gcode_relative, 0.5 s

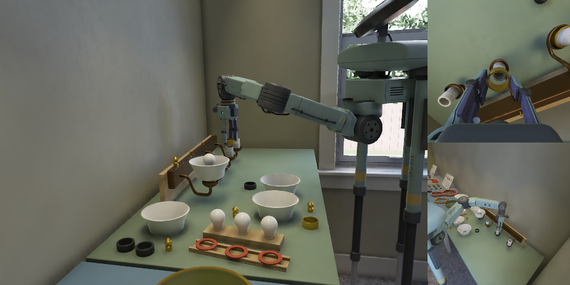R 624 -368 160, 0 0 -100, 84 54 0, 45. Base. Camera 1040 1029 454, -23 -95 -21, -97 25 -5

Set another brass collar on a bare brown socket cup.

G91 G1 X1.4 Y0.8 Z-24.2 A0.0 B0.0 C0.0 S40.3
